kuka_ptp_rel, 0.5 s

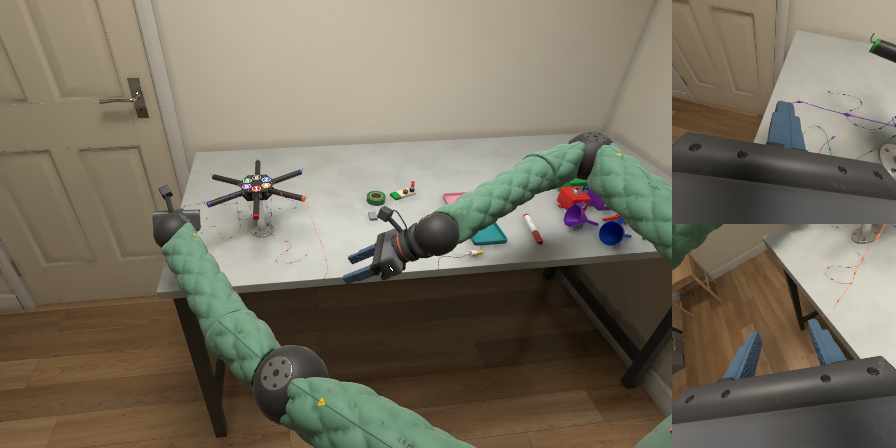R joints 94 44 -96 124 -139 52 68, 765 -13 924, 68 46 -57, 53 -85 -5, 60. L joints 80 10 -65 26 -79 28 -46, 1276 122 896, 80 -47 -37, -54 -83 -11, 0. Torso joints 518. Camera 305 541 1582, 54 -59 -60, -73 -68 1

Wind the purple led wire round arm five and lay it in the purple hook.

R: PTP_REL {A1 -0.04, A2 0.10, A3 0.05, A4 0.05, A5 -0.02, A6 0.05, A7 0.00}
L: PTP_REL {A1 -2.87, A2 11.60, A3 -11.07, A4 21.87, A5 -10.71, A6 -2.70, A7 22.29}
